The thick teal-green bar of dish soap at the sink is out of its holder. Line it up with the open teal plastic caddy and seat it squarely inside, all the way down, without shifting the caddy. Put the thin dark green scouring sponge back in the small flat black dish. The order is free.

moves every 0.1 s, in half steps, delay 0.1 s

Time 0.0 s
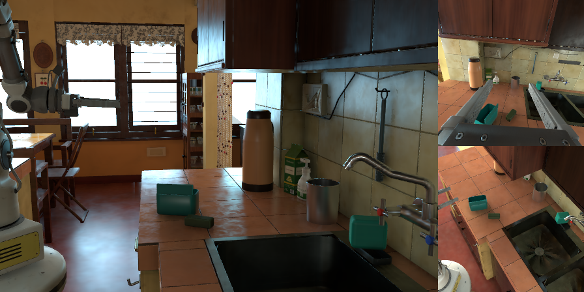C509 R429515545597507525525501403080e375447472

hold
R517506494500502502500
R544516486499504506500
R580528478499506510500
R603538471500508512500
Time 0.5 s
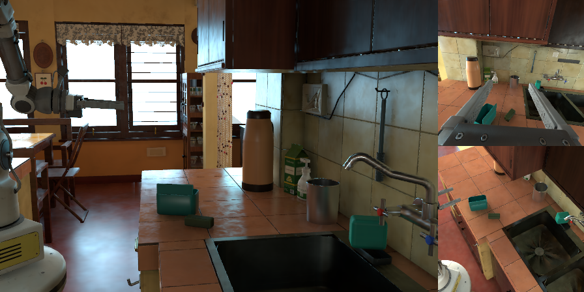C509 R434517543597509523523501403080e375447472

R614542466500510514500
R618546465500510514500
R618544465498510514500
R618544467498510514500
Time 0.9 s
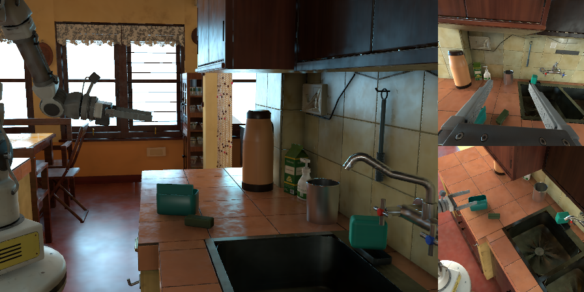C509 R458526536597519516516503401080e379447475

R620544467500510514500
R620544465500510516500
R618544465500510516500
R618544467500510514500
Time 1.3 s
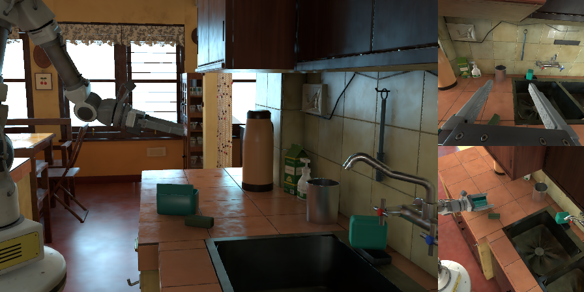C509 R478533530596527510510504401080e384448480

R618544467500510514500
R618544467498510514500
R618542467498510514500
R618544467500510514500
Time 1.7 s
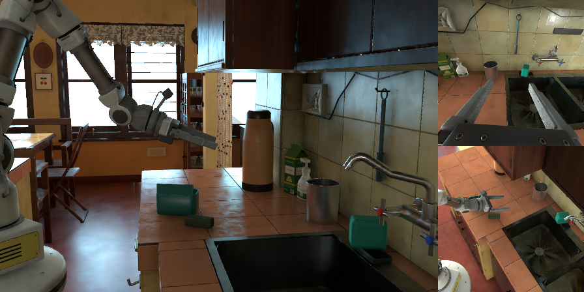C509 R500541523593535504502504400080e393452489

R618544469500510514500
R618544465500510514500
R618542469500508514500
R620542467500510514500e574558543
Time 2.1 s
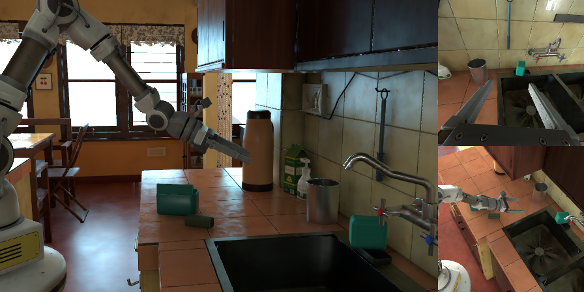C509 R525550516589545497495503400080e410462499

R620544467500510516500e572568549
R616546467498510516500e568582561
R600540468498508512500e552588570
R577526483501506508500e538574556
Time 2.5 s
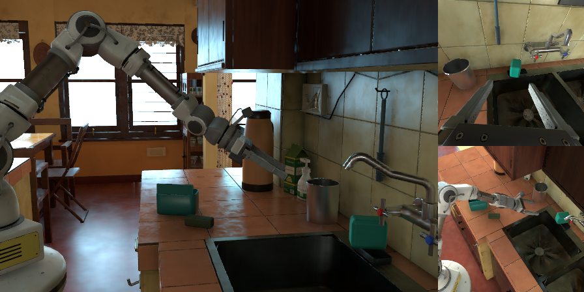C509 R546558509584553490488502401080e422476510

R553516496e542536502
R547512495501502504500e555508454
R548514487499504506500e562504436
R554518488499504508500e566516435
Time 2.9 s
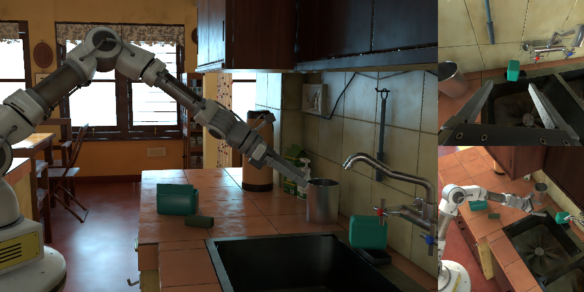C509 R556561507582556489485502401080e431480506

R571526484499506508500e582536425
R582530478499506510500e588550424
R570524478499506508500e574552438
R544516486e544538462
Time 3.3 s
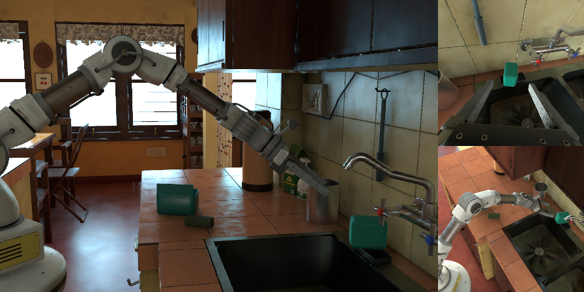C509 R568566503578560485481500402080e443486495

R521508495500500502500e520520485
hold
hold
hold
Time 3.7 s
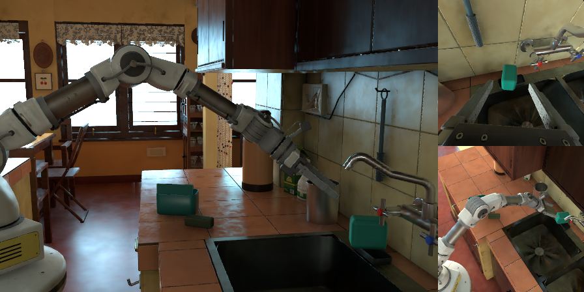C509 R572567502577562485481500402080e449491490

hold
R500500500
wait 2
R521514497501500496490
R543528494499500494500
R570548492499500492500
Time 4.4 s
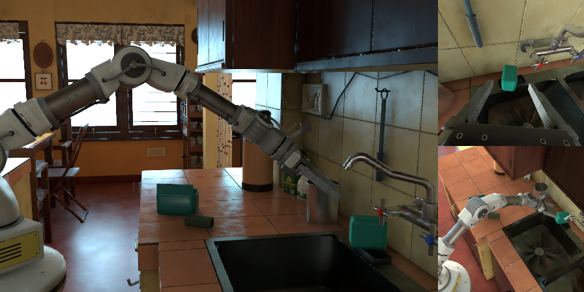C509 R575569502578560485481500402070e451495491

R580554490498500490500
R576554489499498490500
R564548493
R548534493
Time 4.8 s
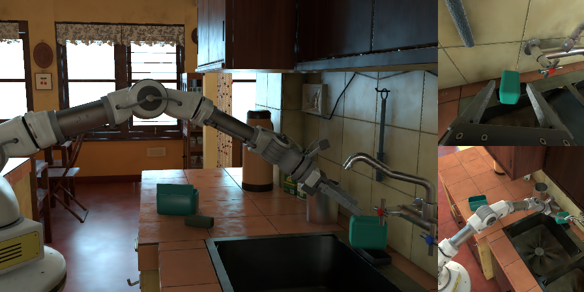C509 R588579500581556485481500402070e459514488

R535526495500500498500
R519514497
hold
hold
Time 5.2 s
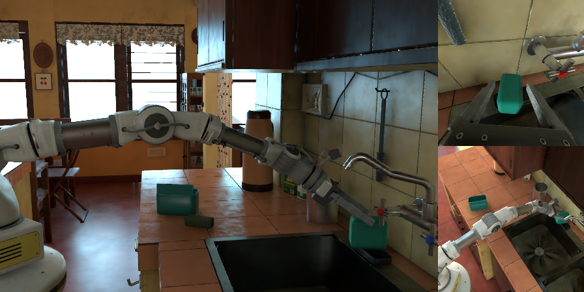C509 R593582499582555485481500402070e462523486

hold
hold
hold
R502500500500500500491
R502502500500500500460
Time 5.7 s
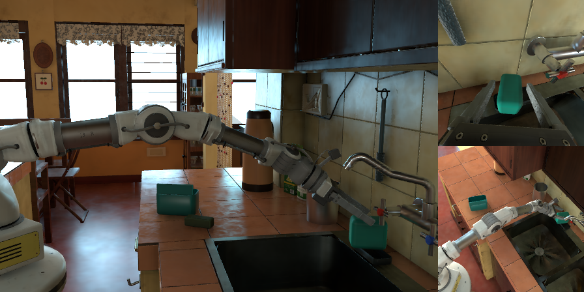C509 R593582499582555485481500402069e462523486

R502502500500500500460
R500502500500500500490
R500502500500500500490
R500502500500500500490
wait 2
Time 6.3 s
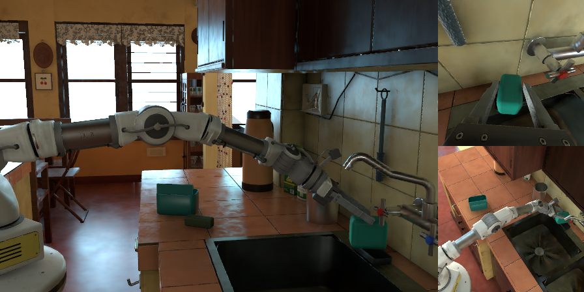C509 R593582499582555485481501402055e462523486

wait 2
R498476502
R491452503
R464430509
R431432514
R404444520498500500500
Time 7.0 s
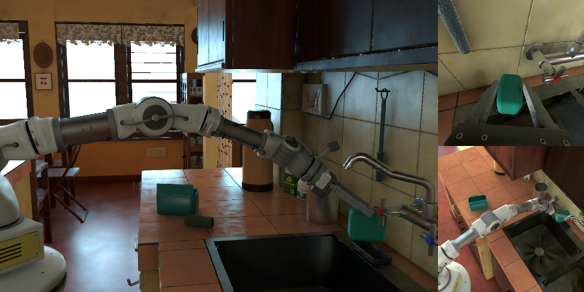C509 R591576500582555485481500402055e460516487

R390456522
R383470525500500500500
R380476529500500500500
R380482531
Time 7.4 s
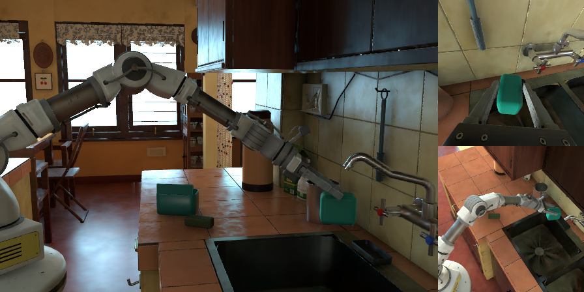C509 R569567505582555485482500402055e441489502

R380484533
R382488533
R382488535500500500500
R382488535
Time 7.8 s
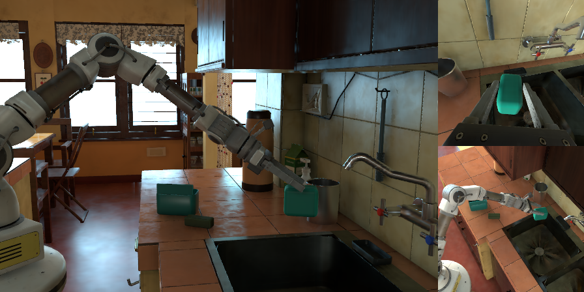C509 R547564511582555485482500402055e421482517

R382488535
R382488535
R384488535
R382486535
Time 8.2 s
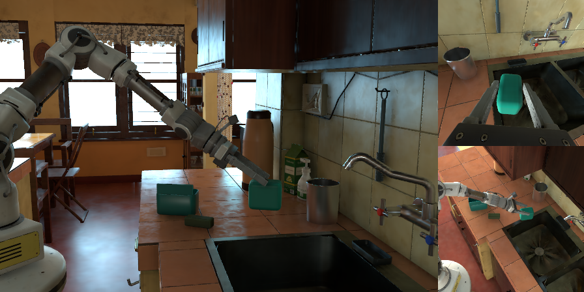C509 R525562518582555486482500402055e402475522

R381488537
R381488537498498500500
R383488537
R383488537
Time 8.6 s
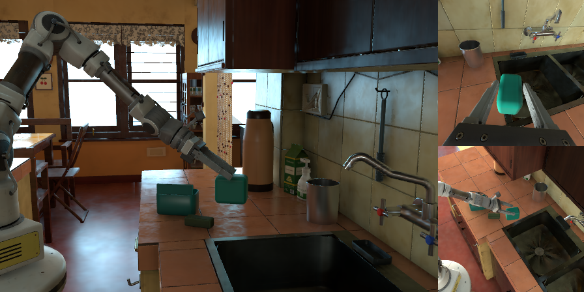C509 R503560524582556486483500401055e387467518

R383488537
R381488537
R381486537500498498500
R390486534
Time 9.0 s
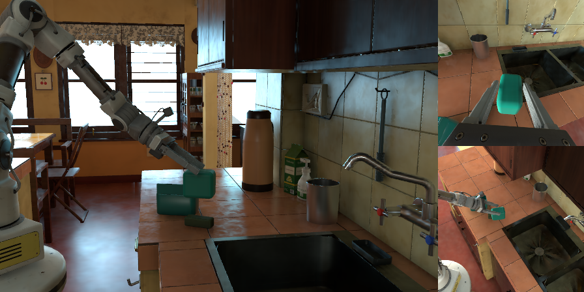C509 R484558530582556486483500401055e379462512

R402488534
R423492527
R444494520
R470496510
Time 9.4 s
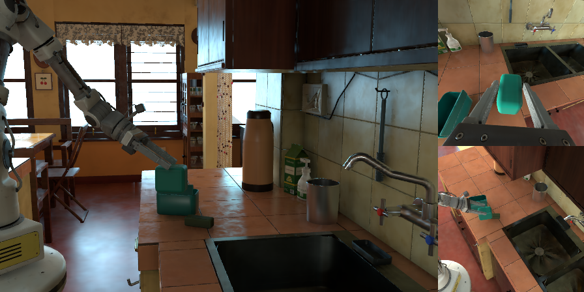C509 R466557536582555487484500401055e372457505

hold
hold
hold
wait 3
R502498529
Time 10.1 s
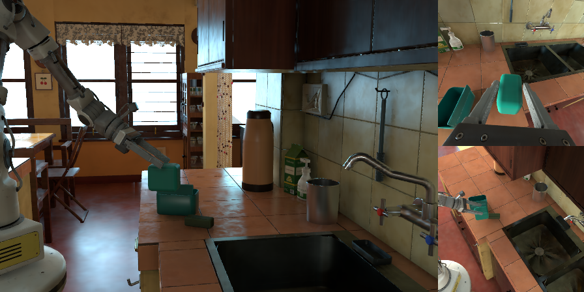C509 R462556537582555487484500401055e371457504

R505498559
R508496596
R510496611500498500500
R510494621
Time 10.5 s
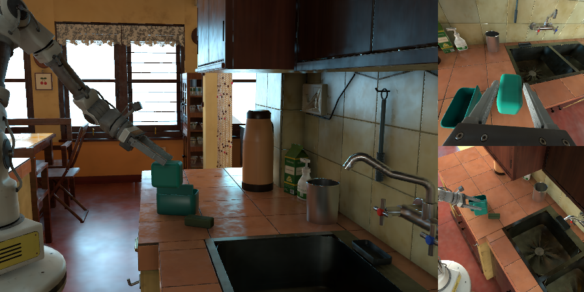C509 R463556549582555486484500401055e371460509

R510496621
R510496623500498498500
R511502619e513558563
R510524607e513566565
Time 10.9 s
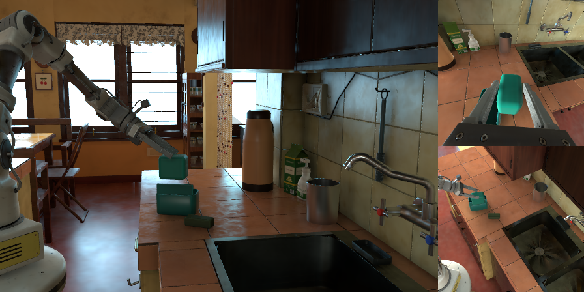C509 R465555574582555487485500401055e375471524

R509550586e511570562
R505574551502498500500e506564553
R501586522
R501586508
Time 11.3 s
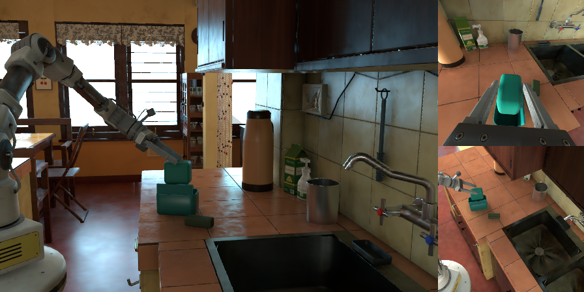C509 R467565586582555488485500401055e376481532

R501580506
R501570508
R501560506
R499548504
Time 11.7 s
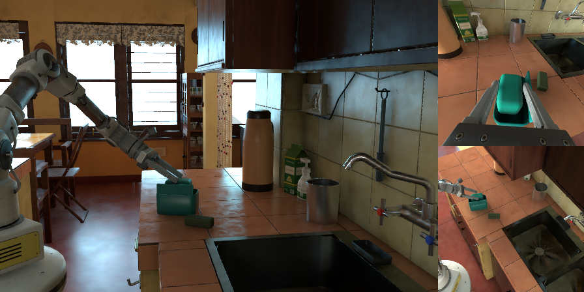C509 R467582587583555488486500401055e376493540

R500536500500500500510
R500520500500500500504
R500508502
R500502502
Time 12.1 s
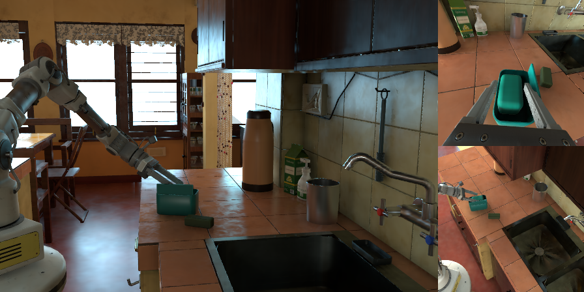C509 R467586588583555488486500401059e377496542

hold
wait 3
R494476501
R490452502500500500478
R489436494505498505500
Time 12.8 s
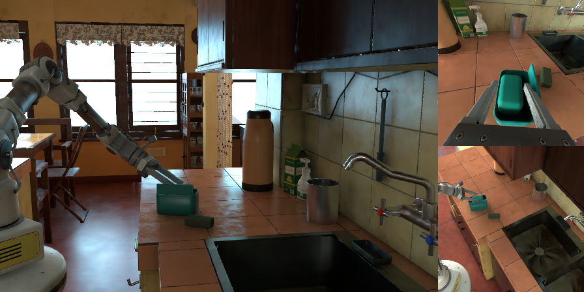C509 R466582588583555488486500401049e376493540

R496442483511498510500
R507460465520496517500
R515480452525496522500
R519494442528496526500
